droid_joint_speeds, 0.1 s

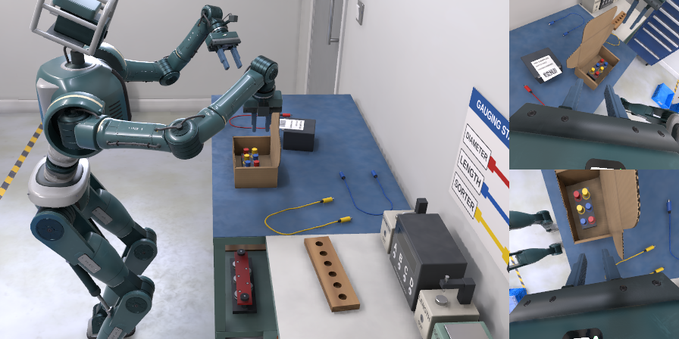R joints 93 25 -66 67 -87 104 -44, 559 -129 231, 1 24 -97, 100 -2 0, 28. L joints 60 42 -13 97 -87 100 -16, 500 226 292, 31 -70 -64, -88 -47 9, 40. Torso joints 364. Base. Camera 370 -1657 1003, 10 85 -51, 99 -10 2

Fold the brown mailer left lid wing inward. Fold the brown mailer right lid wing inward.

[0.14, -0.45, -0.08, -1.36, -0.16, -0.11, -0.90, 0.74, 0.55, -0.01, -0.76, -0.44, 0.09, 0.06, -0.44, 0.63, 0.001, 0.000, 0.000, 0.00]
